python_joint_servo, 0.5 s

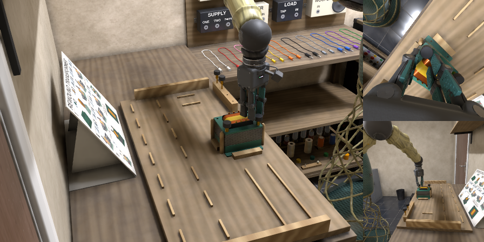R joints 116 34 58 113 104 67 -31, 665 -80 136, 0 1 -100, 98 19 0, 26. Torso joints 621. Camera 1353 738 728, -41 -76 -51, -86 50 -5
arm.servo_j([2.020, 0.598, 1.016, 1.980, 1.814, 1.167, -0.533])
arm.gripper.move(0.026)
torso.move(0.621)

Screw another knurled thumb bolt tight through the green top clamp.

arm.servo_j([2.010, 0.515, 1.037, 1.969, 1.828, 1.156, -0.467])
